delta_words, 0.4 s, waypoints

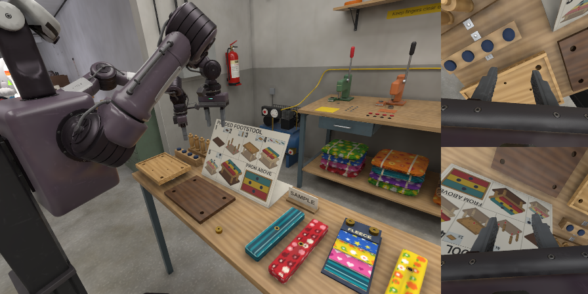R -45 270 837, 0 100 0, -94 -1 33, 50. L -228 397 1068, 0 100 0, 19 0 -98, 50. Base. Camera 589, -4 41 91, 99 10 0

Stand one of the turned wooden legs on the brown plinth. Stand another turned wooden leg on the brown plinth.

R left 1 L left 1 B579554507
